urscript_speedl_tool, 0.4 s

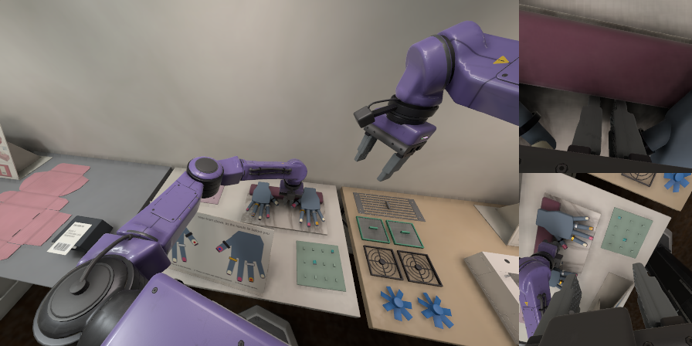R 266 282 293, 0 100 -1, 37 0 -93, 60. L 132 672 453, -1 100 0, 99 1 -15, 14. Base. Camera 705, 0 73 69, 100 0 0

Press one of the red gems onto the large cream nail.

speedl(in_tool([0.000, 0.000, 0.000, 0.00, 0.00, 0.00]), a=5) # right
rq_move(92) # right
speedl(in_tool([0.003, -0.001, 0.008, -0.01, 0.00, 0.00]), a=5) # left
rq_move(217) # left
set_base([0.000, 0.000, 0.000])
